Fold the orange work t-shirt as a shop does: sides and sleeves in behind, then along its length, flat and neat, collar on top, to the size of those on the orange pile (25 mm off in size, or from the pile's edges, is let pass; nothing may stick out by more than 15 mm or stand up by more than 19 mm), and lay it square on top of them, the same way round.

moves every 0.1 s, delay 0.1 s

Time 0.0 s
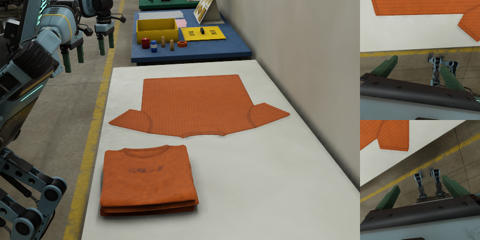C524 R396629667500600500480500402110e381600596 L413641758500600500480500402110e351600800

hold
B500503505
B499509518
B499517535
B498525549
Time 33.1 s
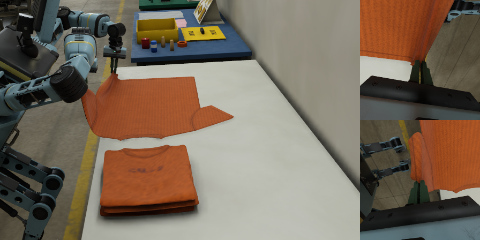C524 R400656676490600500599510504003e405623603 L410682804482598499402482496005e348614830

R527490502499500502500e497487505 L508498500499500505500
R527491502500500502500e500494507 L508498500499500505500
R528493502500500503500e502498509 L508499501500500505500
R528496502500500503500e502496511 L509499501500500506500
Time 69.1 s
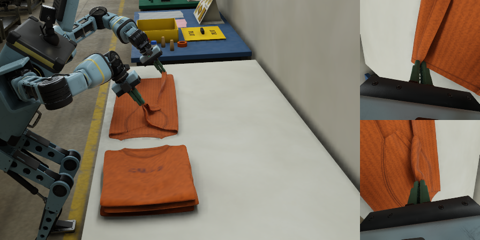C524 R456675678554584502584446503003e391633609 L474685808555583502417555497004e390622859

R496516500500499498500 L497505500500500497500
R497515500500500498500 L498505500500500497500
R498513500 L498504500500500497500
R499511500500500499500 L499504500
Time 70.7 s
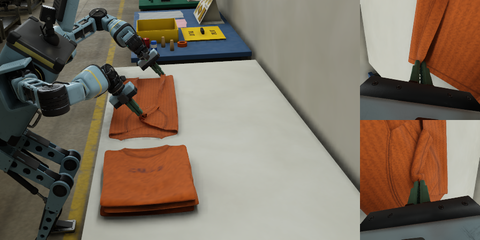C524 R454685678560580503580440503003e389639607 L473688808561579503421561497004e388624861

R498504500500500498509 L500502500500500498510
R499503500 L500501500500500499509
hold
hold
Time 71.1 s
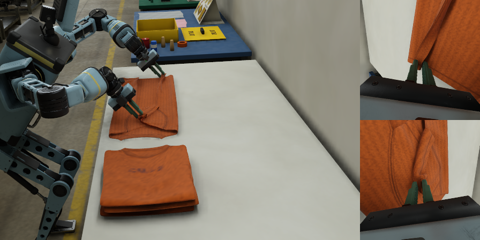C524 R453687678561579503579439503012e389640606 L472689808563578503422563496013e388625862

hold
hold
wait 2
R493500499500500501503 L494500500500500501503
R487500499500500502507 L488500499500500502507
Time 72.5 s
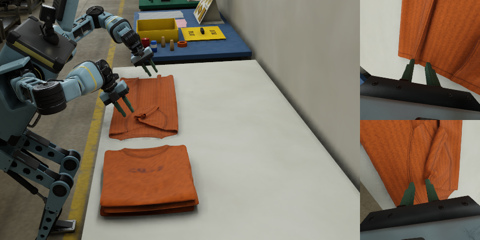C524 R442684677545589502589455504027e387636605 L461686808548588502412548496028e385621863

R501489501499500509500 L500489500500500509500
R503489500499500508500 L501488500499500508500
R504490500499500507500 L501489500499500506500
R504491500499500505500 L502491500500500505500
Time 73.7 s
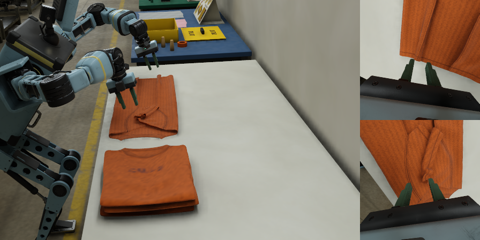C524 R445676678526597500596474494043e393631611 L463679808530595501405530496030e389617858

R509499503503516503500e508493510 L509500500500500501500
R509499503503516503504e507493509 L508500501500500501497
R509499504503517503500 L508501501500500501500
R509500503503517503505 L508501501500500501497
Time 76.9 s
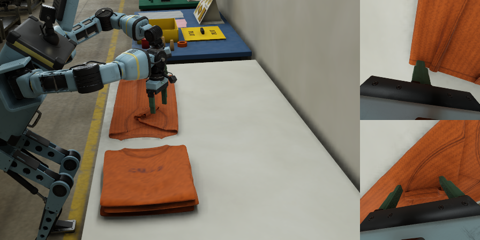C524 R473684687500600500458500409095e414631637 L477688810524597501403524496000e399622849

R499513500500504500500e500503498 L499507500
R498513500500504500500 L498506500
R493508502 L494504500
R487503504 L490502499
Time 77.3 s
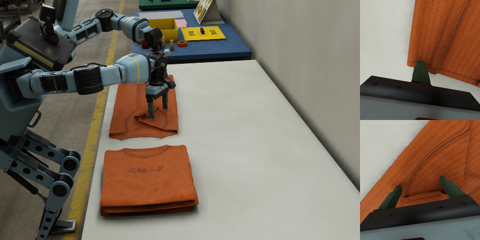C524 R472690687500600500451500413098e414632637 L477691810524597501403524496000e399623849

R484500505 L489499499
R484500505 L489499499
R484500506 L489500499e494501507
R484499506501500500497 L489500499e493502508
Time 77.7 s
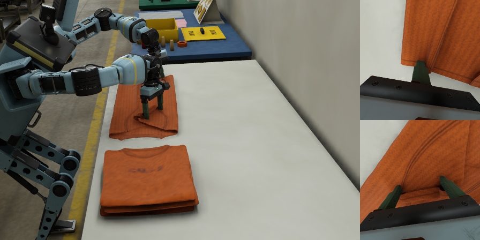C524 R466691689500600499451500413098e413632634 L472691809524597501403524496000e397622852

R484499505 L488500500
R484499504 L488500500
R484500505 L487501499500500501500
R484501506e497495497 L487500499500500502500
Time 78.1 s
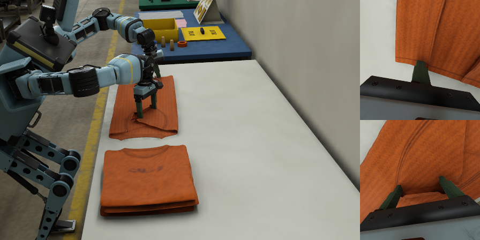C524 R459690692501600500451501413095e411632632 L467691809524597501403524496000e394623855

R483500506 L486499499
R482500506500500501503 L486500499500500501500
R483500505 L488501500500500502500
R484500505 L490500500
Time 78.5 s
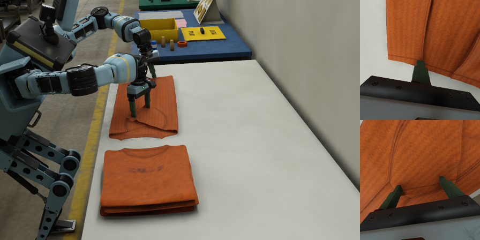C524 R452690695500600500451500413098e410631630 L461691809523597501403523496000e392622857

R485500505500500500497 L492499499500500502500
R486499505500500500495 L495498499500500503510
R488498504500499500500 L496496498500500504507
R489497503500497500493 L497493499500500505509
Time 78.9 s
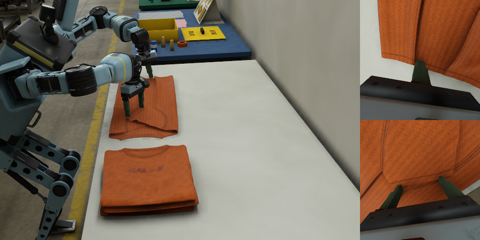C524 R445690697500600500451500413093e409630629 L458691809519598501402519496000e391621858

R490492503500495500500 L497489499500500505500
R491487503500494501493 L498487499500500504500
R492484503500494501500 L498485499499500504500
R494484502500494500500e497491499 L498485500499500504500
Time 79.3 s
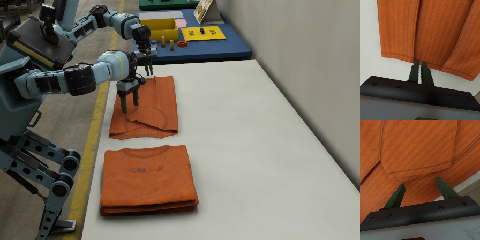C524 R441687699500600500457500410079e409629629 L457687808513599501401513496008e391619856

R496489501e498492501 L499491500500500503500
L500497500500500501505
hold
L500500500500500500497
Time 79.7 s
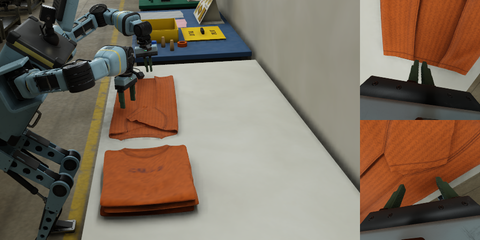C524 R439682699500600500462500408079e408626629 L456683808509600500400509496013e391618856

hold
hold
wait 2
R500499500
R500496500e501503500 L500497500e500495499
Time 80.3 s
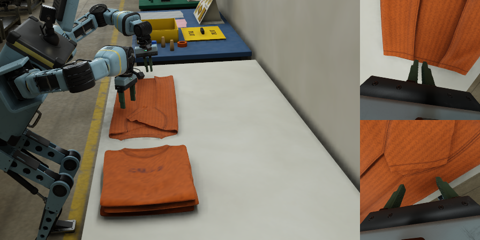C524 R439682699500600500461500408079e408626629 L456683808509600500400509496010e391618856

R500491501e502505500 L500491500e498486497
R500486500e501503500 L500485499e497478495
R500482500e501498500 L499481500e497475495
R500477500500500499500e500493501 L500476500e496472495
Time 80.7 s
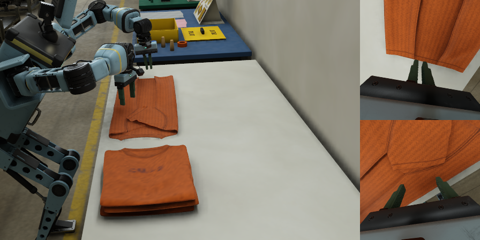C524 R439678699500600500461500408079e408627629 L456678808509600500400509496010e391613854

R500473501e500492502 L500473500500500499500e496471494
R500477500e500491502 L500477500e497475496
R500478500e499489502 L500478500e498477496
R500481500e499488502 L500481500e499478496
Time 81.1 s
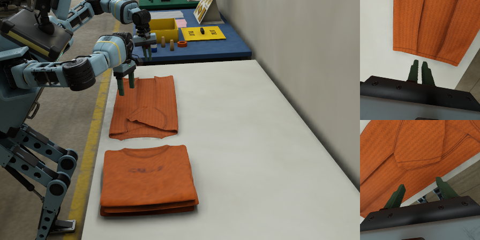C524 R439667699501600500461500408079e408624629 L456667808510600500401510496010e389601852

R500480500e499487502 L500480500e499478496
R500479500e499487502 L500479500e499478496
R500479500e499486502 L500479500e499478497
R500480500e499485502 L500479500e499478497
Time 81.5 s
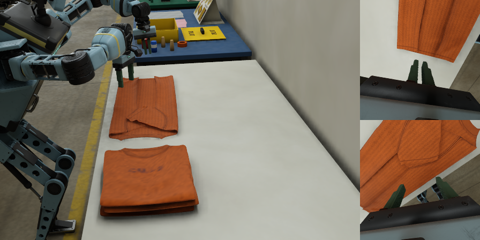C524 R439658699501600500462500408079e408618630 L456658808510600500401510496010e388591851

R500477500e499484502 L500477500e498476496
R500478500e499485502 L500478500e498477496
R500479500e498486502 L500479500e498478497
R500480500e498484502 L500480500e498478497
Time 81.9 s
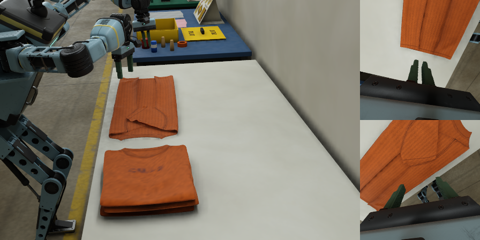C524 R439648699501600500462500408079e407612631 L456649808510600500401510496010e387581849

R500480500e497484502 L500480500e498478496
R500480500e498486502 L500480500e498479496
R500481501e497487503 L500481500e498479497
R500480501e497486503 L500480500e498478496
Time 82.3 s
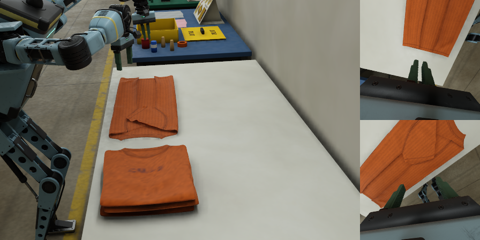C524 R439639699501600500462500408079e407605632 L456640808510600500401510495010e386572848

R500481500e496486503 L501481500e498478495
R500485500e495489503 L500485500e499480495
R500491500e495493503 L500492500e500484495
R501497500e497500503 L500498500500500501500
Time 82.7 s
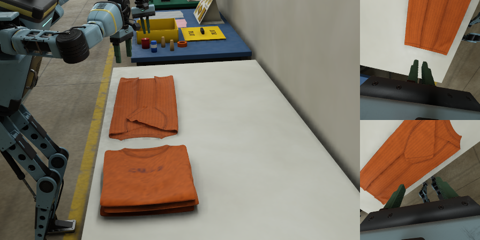C524 R439632699501600500462500408079e405600634 L456632808510600500401510496010e386563846

R500503500500500501500e500506503 L500503500
hold
hold
R500497500
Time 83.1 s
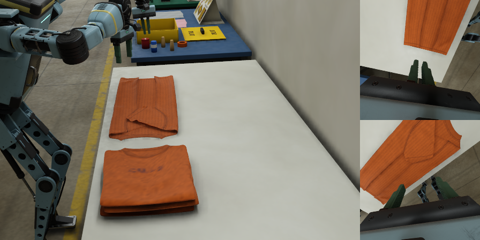C524 R439633699500600500462500408079e404601635 L456633808508600500400508496010e386561845

hold
B503502500
B510508500
B519516500
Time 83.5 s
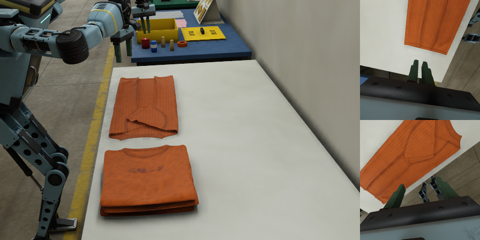C524 R440632700500600500462500408079e405600635 L457633809509600501400509496010e386561845

B528523500
B534529501
B538532501
L500500500 B539532501
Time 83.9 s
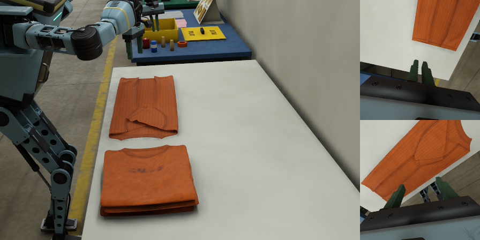C524 R452633711500600500462500408079e415600644 L469633820509600500400509496010e397561855

B537530500
B532527500
B525521500
B516514501
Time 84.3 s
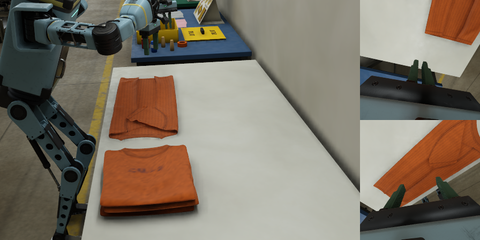C524 R467633725500600500462500408079e431600658 L484633834509600500400509495010e412561869

B507506500
hold
hold
hold
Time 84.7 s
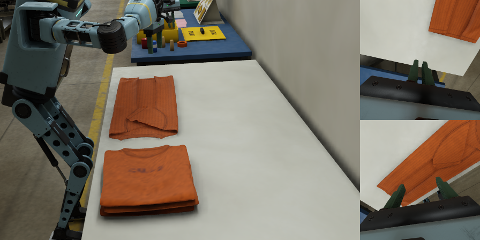C524 R470632727500600500462500408079e435600662 L486633836509600500400509495010e416561873

hold
hold
hold
hold
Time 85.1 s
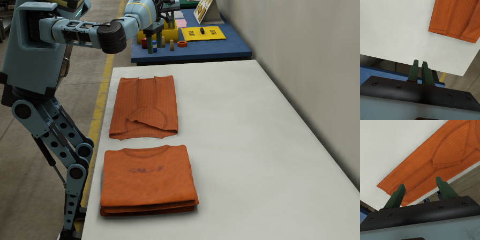C524 R470632727500600500462500408079e435600662 L486633836509600500400509495010e416561872

hold
L500500501
L500499503499499500500
R500500500 L500496506499497499500
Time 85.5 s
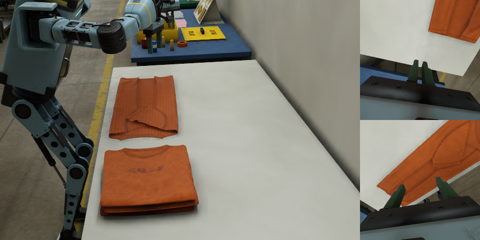C524 R470632727500600500462500408079e435600662 L486633836509600500400509495010e416561873

L499493509498496498500
L498492511497494497500
L498491514496493497500e488495510
L498488517496492497500e485494511
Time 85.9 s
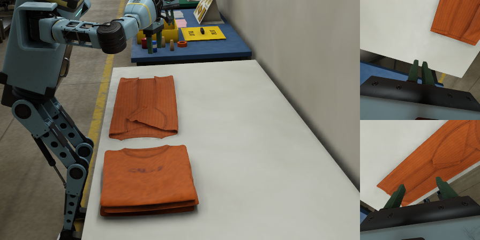C524 R470632727500600500462500408079e435600662 L486630840512599497401512488010e413560876

L497486520495490496500e482496515
L495486521493488496500e478497518
L494484522492488495500e475497519
L493485524491487495500e473500520
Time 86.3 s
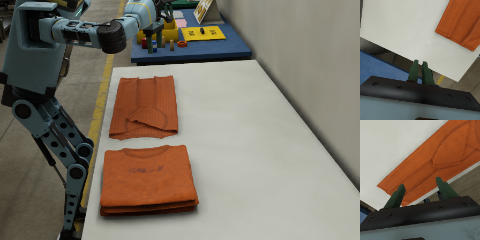C524 R470632727500600500462500408079e435600662 L484624849519598491405515471010e405558882

L491485526490486495500e471502521
L488486528490485495500e468504522
L485488529490484496500e467506521
L483492530490484497500e466511521
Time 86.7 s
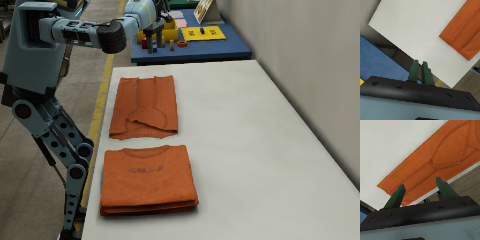C524 R470632727500600500462500408079e435600662 L480618860529594482415516450010e393559892

L481495529489484497500e465516521
L480498526488484497500e464520521
L480502521486485498500e466524519
L481503515484486498500e468528517
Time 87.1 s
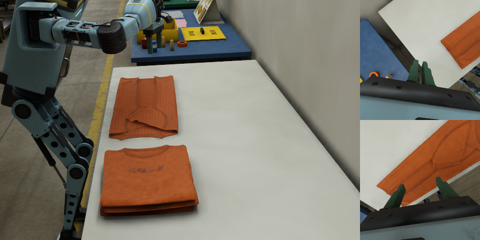C524 R470632727500600500462500408079e435600662 L472616872538589473431508428010e378566902

L483507509483486498500e470534515
L485507502482488498500e473539513
L487509494481489499500e479542510
L489511491480490500500e483545506
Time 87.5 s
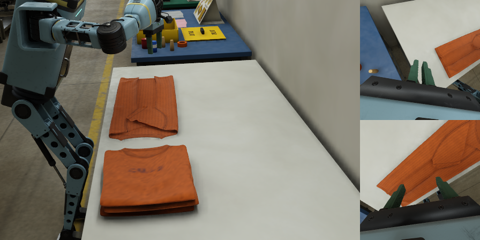C524 R470633727500600500462500408079e435601662 L465619875547579460446489417010e365580909

L491521496482489504500
L493532503485488510500e494542500
L495540503487489514500e500537499
L498540497489491514500e507537497
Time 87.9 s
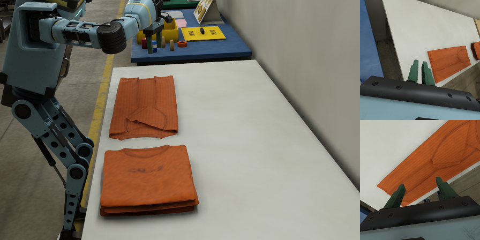C524 R470633727500600500462500408079e435600662 L461630874547572449464464414010e359599911

L500540489490492515500e511536495
L502539481491494516500e516535493
L504536474492496515500
L506533468494498515500
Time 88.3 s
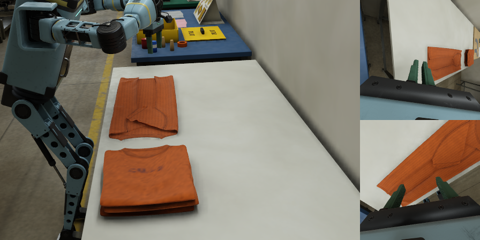C524 R470632727500600500462500408079e435600662 L461647867536574443483445418010e364615909

L508529463496499515500e530526487
L509525460497500514500e533520486
L509522458499501513500e535516484
L509518457502502513500e537513483
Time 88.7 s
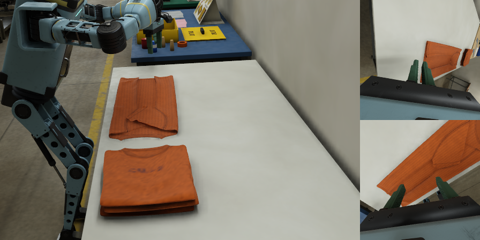C524 R470632727500600500462500408079e435600662 L464659851520577440497439421010e377627903

L509514457504503512500e539508482
L508511458506503510500e538504481
L507507460508503509500e536500480
L506505463509503508500e536496480
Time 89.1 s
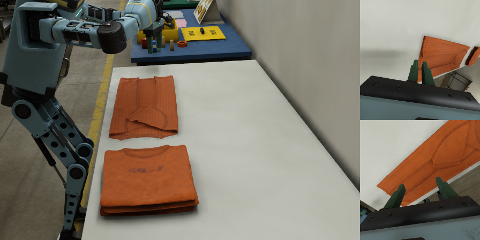C524 R470632727500600500462500408079e435600662 L468665832505584445503445416010e393631894

L506503467510503506500e534493480
L506501471511502505500e532491480
L506499474512502503500e530488480
L505499477513501502500e527487481
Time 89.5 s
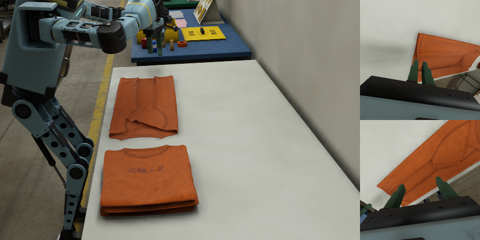C524 R470632727500600500462500408079e435600662 L470666818495591459504460409010e408628885

L505497481513501501500e525486482
L505497485512501501500e522485483
L505496488511500500500e519485484
L505495490511500499500e516485486
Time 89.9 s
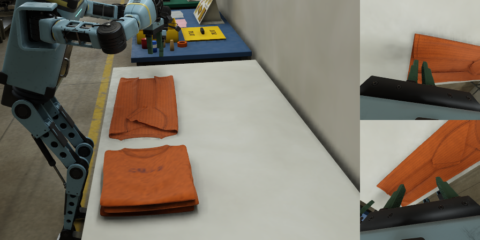C524 R470632727500600500462500408079e435600662 L472665811494597477503477403010e418622877

L504496491510500498500e515487487
L504496493509499498500e512488488
L504495496508499498500e510489490
L504496498507499498500e508490491
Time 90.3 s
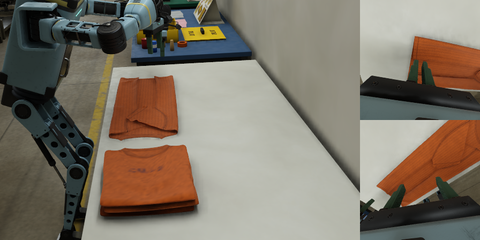C524 R470632727500600500462500408079e435600662 L474663807497600492503492400010e424616871

L503498500506499499500
L503497500504500498500
L502500500502500499500
hold
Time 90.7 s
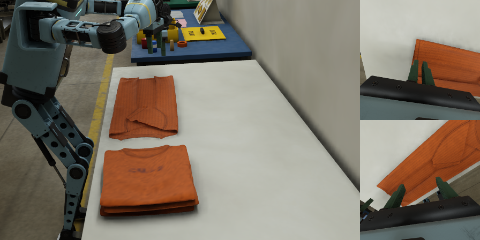C524 R470632727500600500462500408079e435600662 L475662807500600499504499400010e427613868

hold
hold
R492502506500499500500e500496500 L500502499
R484504512500498500496e500490499 L500504500500500500503
R480505516500497500500e501486501 L500505500
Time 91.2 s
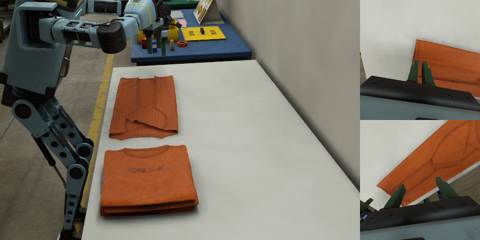C524 R468633728500600500462500407079e435600662 L475662807500600500504500400010e427613867

R478507518500497500500e502490504 L500506500
R476508520500496500497e504497508 L500507500
R475510522500496500494e505503511 L500508500501500500503
R474511524500496501500e507505515 L500508500
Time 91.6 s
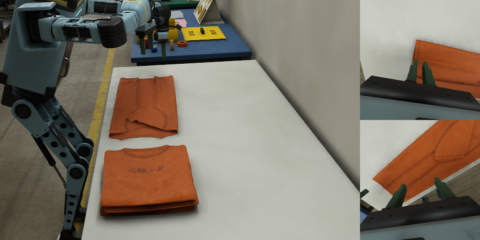C524 R459636736501600500467500406072e436596664 L475665807500600500504500400013e427615867

R474512526501496501497 L501508499
R474515527501495500500 L500511500
R474515529500495500496 L500509500499500500504
R474517530500495500500 L500510500
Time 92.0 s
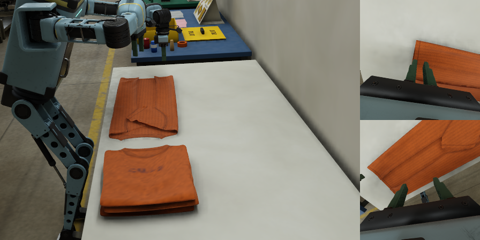C524 R449641747500600500473500404066e439598672 L475669807500600500504500400016e427616867

R475518532500495500496 L501510500500500500503
R477519533500495500500 L501510500
R479520533500495501496 L500511499
R481521532501494501500 L500511499
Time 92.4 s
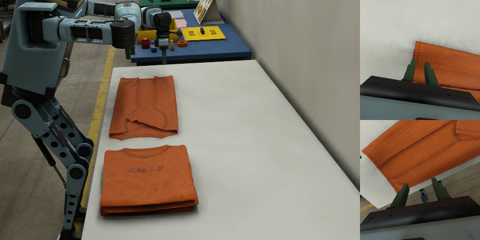C524 R438649761500600500480500402058e443603685 L476673807500600500504500400023e427618866

R483521533501494500496 L500511500500500499504e499501500
R486521534500495500500 L500510500
R487523535500495500496 L500510500
R489524535501495500500e496510535 L500511500
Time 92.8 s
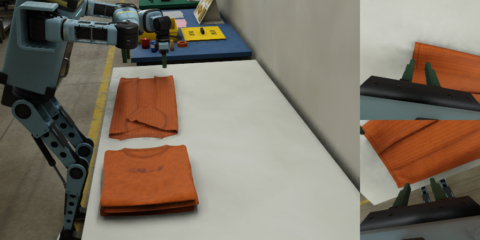C524 R432658776500600500488500401050e444608700 L476677807500600500504500400027e426620866

R491524534501495500497 L501510500500500500504
R493524532501496499500 L501509500
R494525530500496499497 L500509500
R495523527500496500500 L500508500
